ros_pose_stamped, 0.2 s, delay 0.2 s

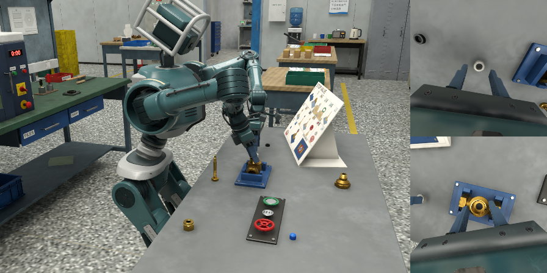R 352 0 901, 35 18 -92, 44 -90 0, 46. L 329 204 868, 0 1 -100, 0 -100 -1, 49. Base. Camera 557 -1316 1434, -27 91 -32, 96 28 -1
right_pose: {position: {x: 0.3523, y: -0.0001, z: 0.9013}, orientation: {x: -0.954, y: -0.222, z: -0.196, w: 0.047}}
right_gripper: {position: 0.0456}
left_pose: {position: {x: 0.3292, y: 0.2038, z: 0.8682}, orientation: {x: -1.000, y: 0.001, z: 0.002, w: 0.004}}
left_gripper: {position: 0.0493}
base: {forward: 0.0000, left: 0.0000, turn_left: 0.000}

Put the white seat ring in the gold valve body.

right_pose: {position: {x: 0.3679, y: -0.0340, z: 0.9327}, orientation: {x: -0.970, y: -0.179, z: -0.160, w: 0.031}}
left_pose: {position: {x: 0.3270, y: 0.2021, z: 0.8429}, orientation: {x: -1.000, y: 0.000, z: 0.002, w: 0.004}}
